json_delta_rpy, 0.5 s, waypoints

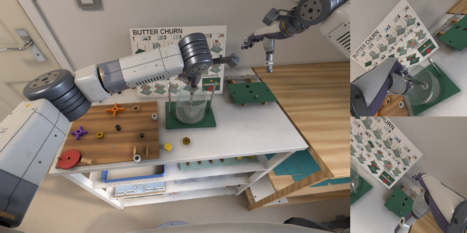R 603 -348 232, 0 0 -100, 99 12 0, 96, tips 15 -33 110, 21 126 111, 4 126 112, -12 126 109, -30 122 88. L 562 -118 150, 0 -1 -100, -99 11 0, 0, tips 15 -35 124, 17 -56 125, 6 -45 63, -10 -43 56, -22 -42 51. Base. Head -6 51. Camera 126 -8 530, 63 -7 -77, -11 -99 0

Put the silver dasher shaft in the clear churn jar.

{"right": {"position": {"x": -0.2, "y": 0.3, "z": 0.0}, "rotation": {"roll": 0.1, "pitch": 0.0, "yaw": 0.1}, "index": {"index_x": 0.2, "index_y": 0.2, "index_z": -0.3}, "middle": {"middle_x": 0.0, "middle_y": 0.6, "middle_z": -0.6}, "ring": {"ring_x": 0.1, "ring_y": 0.0, "ring_z": -0.1}, "little": {"little_x": 0.3, "little_y": 0.3, "little_z": -0.1}}, "left": {"position": {"x": -0.1, "y": -0.2, "z": -8.4}, "grip": 0.03, "thumb": {"thumb_x": 0.4, "thumb_y": 3.1, "thumb_z": 0.1}, "index": {"index_x": -0.1, "index_y": -3.7, "index_z": 0.3}, "middle": {"middle_x": 0.0, "middle_y": 0.6, "middle_z": 0.5}, "ring": {"ring_x": -0.3, "ring_y": 0.6, "ring_z": 0.2}, "little": {"little_x": 0.4, "little_y": 0.0, "little_z": 0.0}}}
